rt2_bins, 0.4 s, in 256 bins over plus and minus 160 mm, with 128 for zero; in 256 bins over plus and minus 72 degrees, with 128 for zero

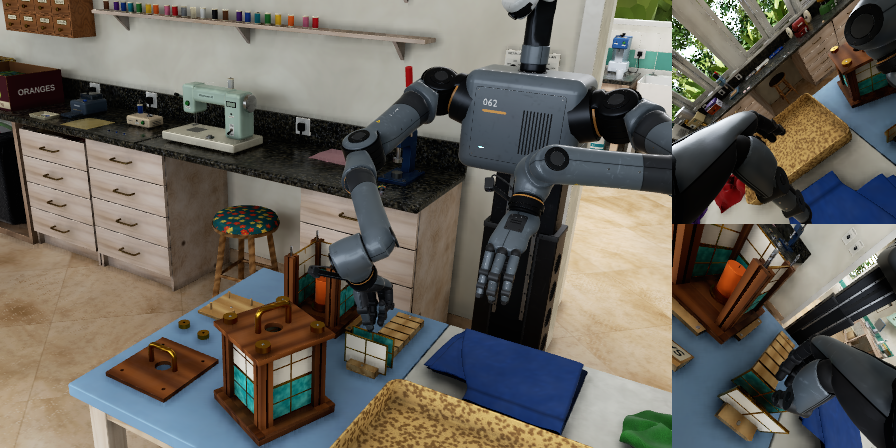R 539 -137 104, 0 17 -99, -100 -8 -1, 14, tips 16 31 124, 25 62 124, 6 62 125, -13 40 67. L 540 123 282, 0 0 -100, -100 0 0, 96, tips 17 13 122, 29 -106 123, 6 -107 125, -18 -107 121. Base. Camera 1637 427 824, -79 -48 -37, -53 85 3

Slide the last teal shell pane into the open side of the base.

0 127 128 125 128 128 128 218 128 128 128 128 128 128 128 128 128 128 128 128 128 128 128 128 128 128 0 128 128 128 128 128 128 128 128 128 128 128 128 128 128 128
